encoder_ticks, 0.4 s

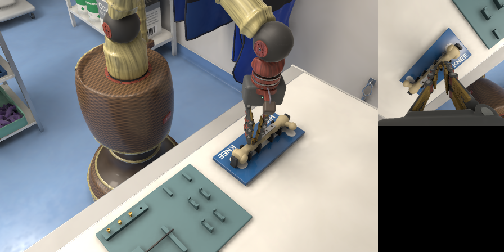R joints 20 19 15 83 0 62 -140, 617 -210 79, 0 0 -100, -87 -50 0, 14. Torso joints 42. Base. Camera 757 -825 730, -34 61 -72, 88 48 0
2273,2261,2222,2996,2049,2756,458,14,42,0,0,2048

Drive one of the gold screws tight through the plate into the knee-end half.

2275,2266,2212,3004,2049,2755,170,14,42,0,0,2048
